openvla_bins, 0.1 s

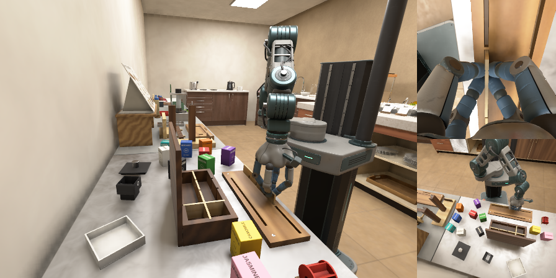R 194 160 627, -2 96 28, -85 -16 50, 7, tips 0 -12 157, 14 0 157, 0 13 157, -13 0 157. Camera 376, 2 -96 -28

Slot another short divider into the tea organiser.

127 120 126 128 125 127 0 128 128 128 128 128 128 128 128 128 128 128 128
